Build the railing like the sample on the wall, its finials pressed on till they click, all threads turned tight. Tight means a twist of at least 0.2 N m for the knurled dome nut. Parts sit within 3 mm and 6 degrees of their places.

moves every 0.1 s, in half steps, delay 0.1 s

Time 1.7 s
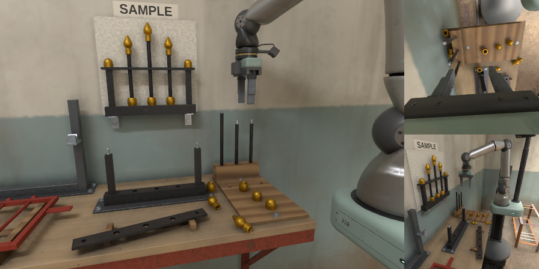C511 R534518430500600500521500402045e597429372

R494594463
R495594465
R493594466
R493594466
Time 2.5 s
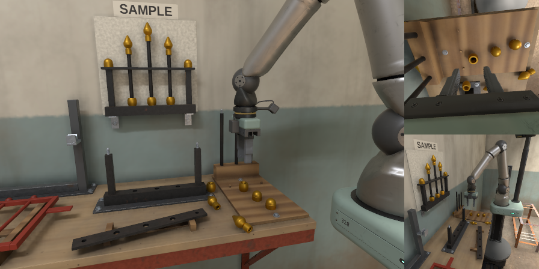C511 R531560415500600500521500402045e580433380

R500552496
R500528500
hold
hold
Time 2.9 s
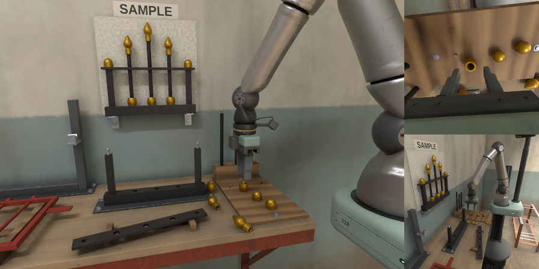C511 R531567415500600500521500402045e574435383

hold
R501524502
R502548504
R499548503
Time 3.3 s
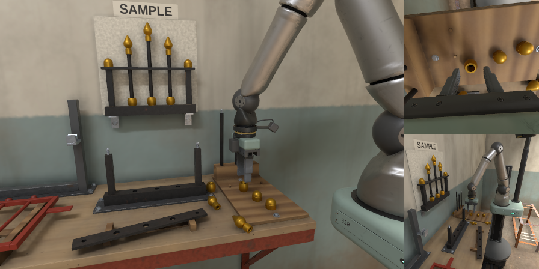C511 R531572415500600500521500402045e570437386

R501534502
R501520502
R500510500500500500460
R500502500500500500460
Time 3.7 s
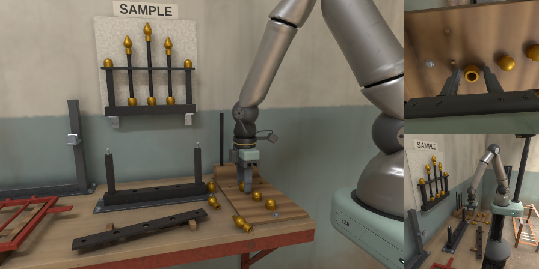C511 R531577415500600500521500402040e566440388

R500500500500500500460
hold
R500498500
R500488500
R498474496
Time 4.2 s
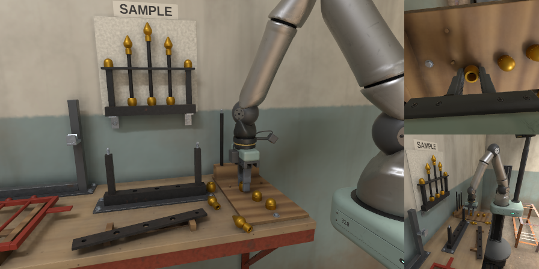C511 R531577415500600500521500402028e567439388

R495450480
R489430461
R479424446
R464426442
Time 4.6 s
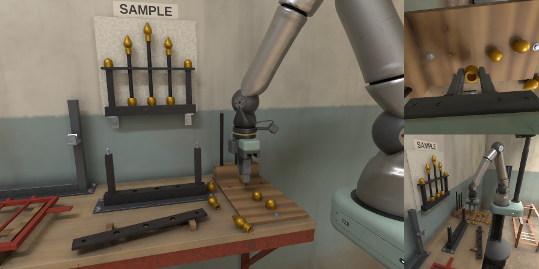C511 R529565409500600500521500402028e577434378

R443436449
R424446460
R409458476
R401466486500502500500
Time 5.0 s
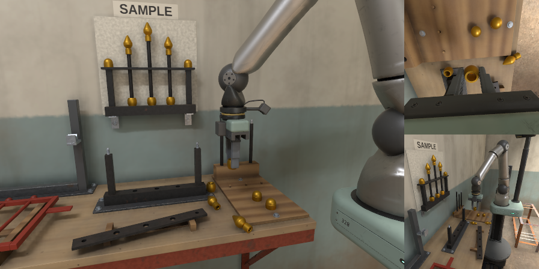C511 R515551399500600500521500402028e577433374

R397480497500514500500
R399494510501528502500
R409516531501538502500
R425540548498542501500
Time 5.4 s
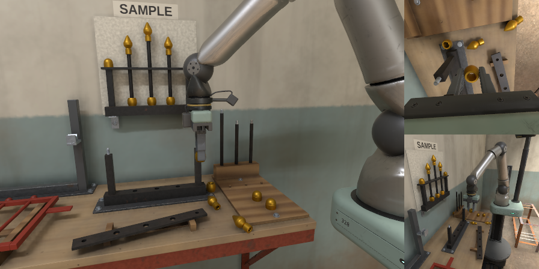C511 R493548400500600500507500400028e561440377

R445562552498544501500
R464572545501540502500
R481566526501530502500
R493554510501520502500
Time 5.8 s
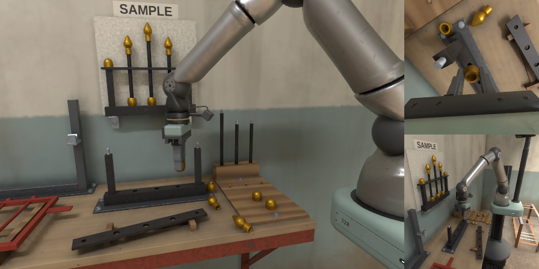C511 R482561410501600500476500403028e547450382

R499530503501510502500
hold
hold
hold
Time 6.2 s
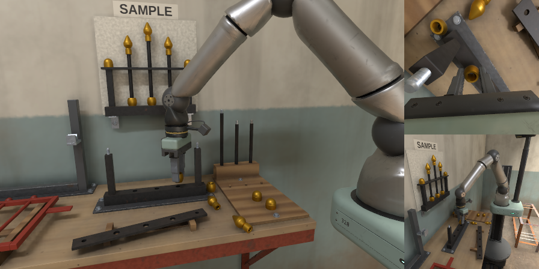C511 R481567411500600500470500405028e546451382

R502510499502500499500
R502520499
R500518500
R500510500500500500514
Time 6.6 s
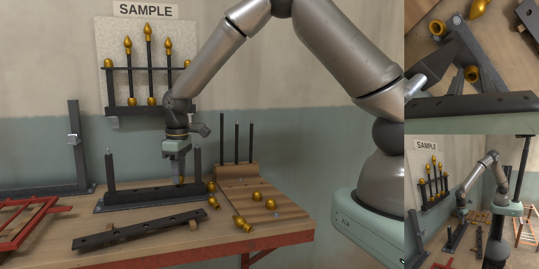C511 R482570411500600501470501405028e544452382

R500504500
R500502500
hold
hold
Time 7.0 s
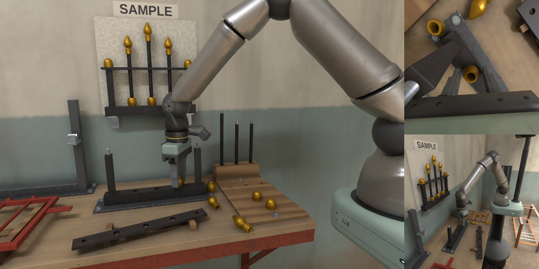C511 R481571411500600501470501405042e544453382

hold
R498504501
R499506503
R499504503
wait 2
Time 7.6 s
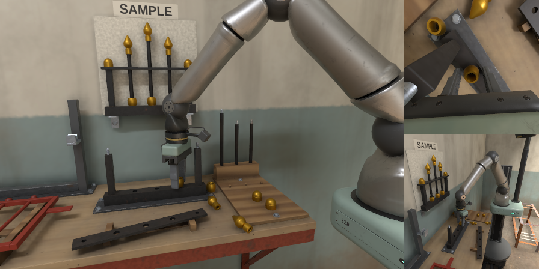C511 R481571411500600501470501405042e543453382

R500500500500500500460
R500500500500500500460
R500500500500500500463
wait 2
R500498500
R499496498
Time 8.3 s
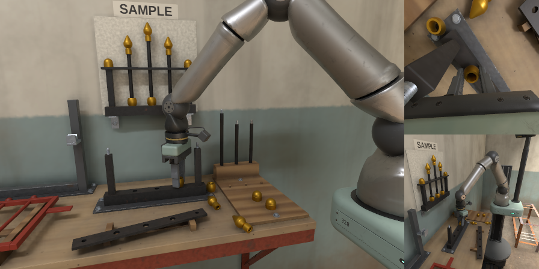C511 R481571411500600500470501405028e543453382

R497498497
R494500496
R497502497
R499502498500500500514
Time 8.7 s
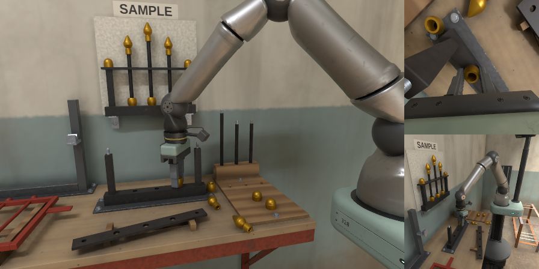C511 R480571410500600501470501405028e543453382

hold
hold
hold
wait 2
R500474500
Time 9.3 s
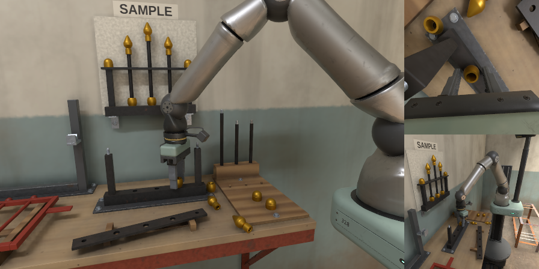C511 R480571410500600501470501405042e543454382

R501446497500500500503
R504430489499494503500
R509432476498488505500
R522454443499484507500
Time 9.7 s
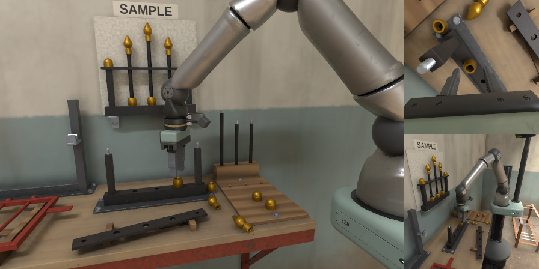C511 R481558408498600500474499403045e551447379

R538484416498480510500
R558504416498476510500
R575516439499476512500
R586526476499476512500
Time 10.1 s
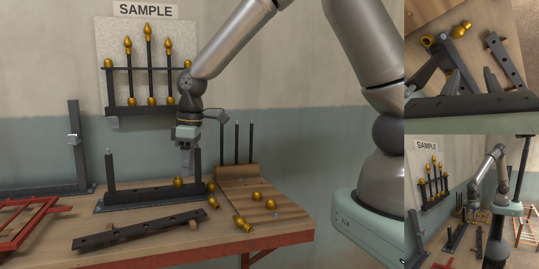C511 R493557391490599498491497400045e564438374

R587528517501474511500
R569526558501474511500
R546522585501476511500
R521516596501480511500
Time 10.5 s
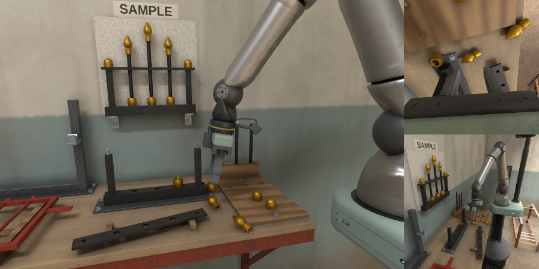C511 R509563402482598496510498401045e572436381

R503510596502482510500
R494516573501486506500
R493522547502490504500
R494514520
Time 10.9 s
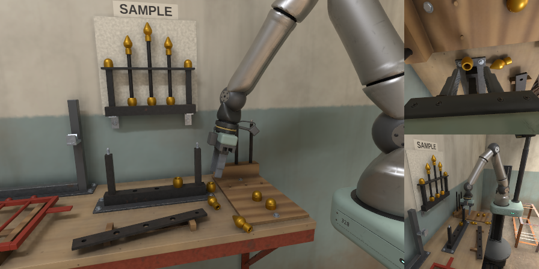C511 R508567418477597494521499402045e571439392

R498504505501498502500
hold
hold
R492524497
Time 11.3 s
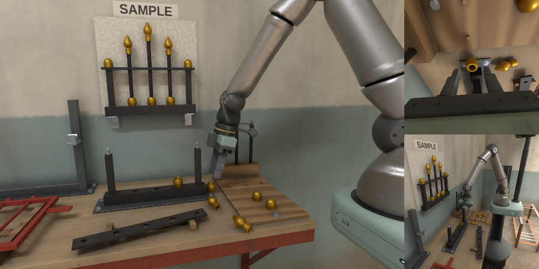C511 R508567419476597495522500402045e571439393

R485546496
R483548497499500498500
R489534496
R495520498
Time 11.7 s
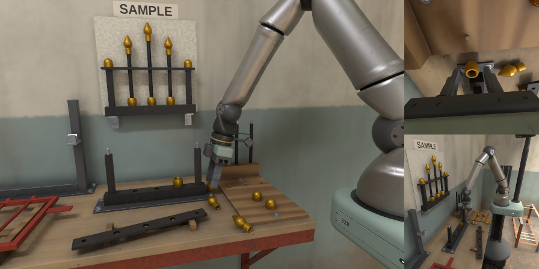C511 R505576418477597494522500402045e564444398

R497510499500500500460
R500504500500500500460
R500500500500500500464
hold
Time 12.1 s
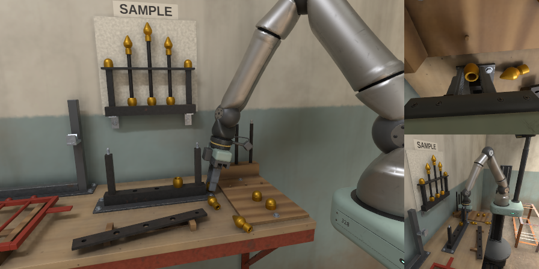C511 R505578418477597494522499402028e563445398

R500498500
R500488500
R499474498500504500500
R499450487501518497500
R501434473501532497500
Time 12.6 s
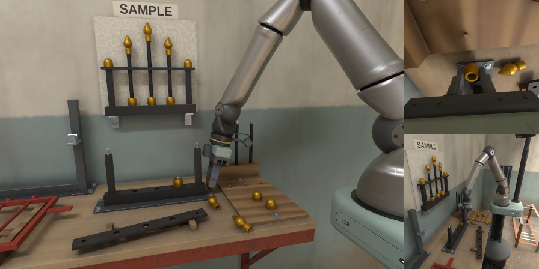C511 R505572417477597496516500401028e565442393

R502450442501544497500
R497476418500554496500
R482492409500558496500
R469496415500558500500
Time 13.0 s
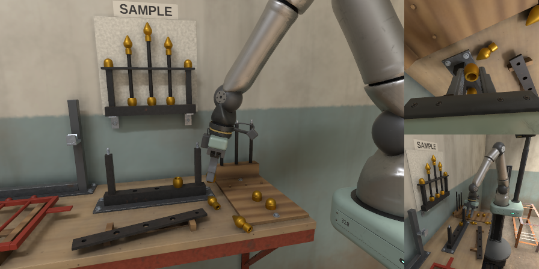C511 R503564401480598505477500403028e567437374

R445498429501558502500
R423498443501560502500
R410498463502556504500
R407496484502548504500
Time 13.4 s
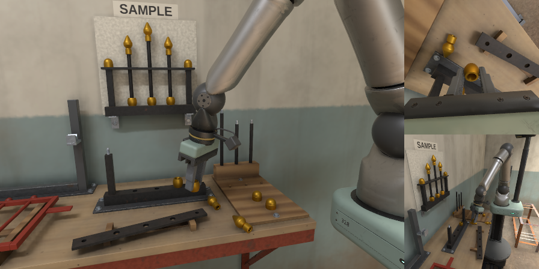C511 R488564389483597514438501422028e557442358

R412498515502532504500
R421500543501516502500
R437500564
R451500576
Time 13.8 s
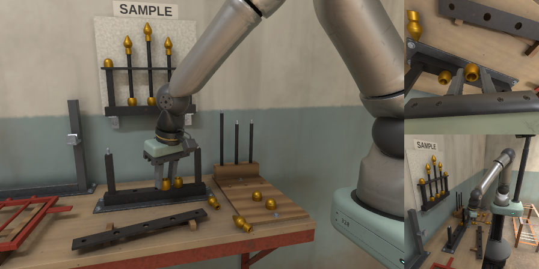C511 R470564397485597518426501432028e545450358

R466508564
R478518543
R488514521501500502500
R497504508
